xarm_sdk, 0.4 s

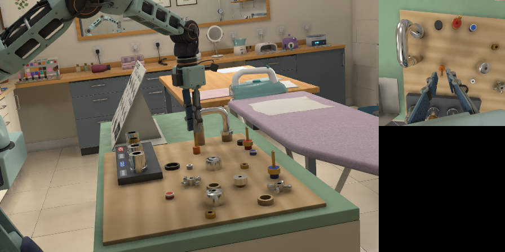R 599 154 103, 0 0 -100, 33 -94 0, 28. Base. Camera 365 -1171 436, 16 96 -24, 98 -19 -10
arm.set_servo_cartesian([599.4, 154.1, 103.3, 179.9, -0.2, 19.1])
arm.set_gripper_position(170)
base.move(0.0, 0.0, 0.0)

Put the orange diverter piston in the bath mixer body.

arm.set_servo_cartesian([599.3, 153.8, 81.2, 180.0, -0.4, 19.1])
base.move(-0.1, 0.2, 0.0)
